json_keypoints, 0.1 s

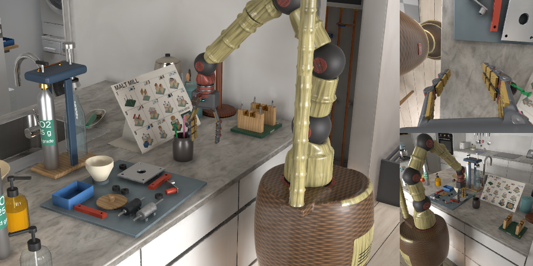R 453 11 150, 1 -1 -100, 98 22 0, 82. Base. Camera -794 1714 990, 56 -75 -36, -80 -60 0
{"arm": {"points": [452.2, 12.1, 270.2, 403.2, 0.3, 149.9, 502.7, 22.3, 150.4]}, "base": [0.0, 0.0, 0.000]}

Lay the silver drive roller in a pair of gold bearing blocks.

{"arm": {"points": [444.3, 68.9, 261.7, 399.4, 46.4, 141.4, 489.4, 94.3, 142.0]}}
